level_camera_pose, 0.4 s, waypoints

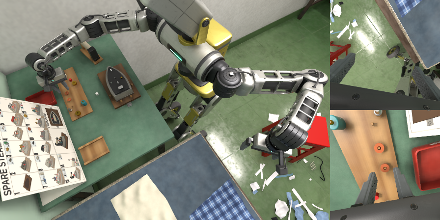R -534 804 505, 0 100 0, -88 0 -48, 32. L 347 716 161, 0 100 0, -95 0 30, 110. Base. Camera 863, -1 90 43, 100 1 0
R367701376500600500412500452032 L587679290500600500405500530110 B500500500

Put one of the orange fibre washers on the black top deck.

R366709376500600500412500452032
